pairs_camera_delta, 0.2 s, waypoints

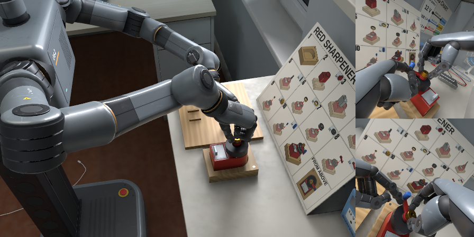R 151 47 918, 6 71 70, 100 -6 -3, 3, tips 15 32 123, 25 61 124, 6 44 67, -13 41 59. L 111 21 983, -25 94 -24, -95 -18 27, 0, tips 35 -77 94, 30 -110 121, 6 -40 65, -13 -37 60. Base. Camera 1690, -7 -70 -71

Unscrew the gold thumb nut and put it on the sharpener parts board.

R: position x=+2 y=-1 z=-1 rotation rx=-1.0 ry=-15.0 rz=-15.4 grip=-3 thumb thumb_x=+3 thumb_y=+15 thumb_z=-4 index index_x=-1 index_y=-14 index_z=-5 middle middle_x=+0 middle_y=+0 middle_z=-3 ring ring_x=+0 ring_y=+1 ring_z=-2 | L: position x=+0 y=+0 z=+0 thumb thumb_x=+0 thumb_y=+0 thumb_z=+0 index index_x=+0 index_y=+0 index_z=+0 middle middle_x=+0 middle_y=+0 middle_z=+0 ring ring_x=+0 ring_y=+0 ring_z=+0 | base forward=+0 left=+0 turn_left=+0.0
